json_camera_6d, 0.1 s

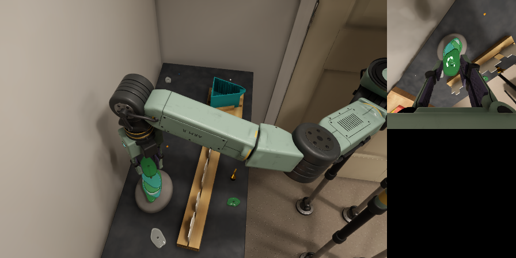R -117 88 771, 0 60 80, 84 -44 33, 37. Camera 840, 0 -60 -80
{"arm": {"position": [-0.117, 0.088, 0.771], "rotation": [-0.549, -0.669, 0.501, 0.836, -0.437, 0.332], "gripper": 0.037}}

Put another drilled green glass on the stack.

{"arm": {"position": [-0.117, 0.093, 0.777], "rotation": [-0.550, -0.668, 0.502, 0.835, -0.437, 0.333], "gripper": 0.033}}
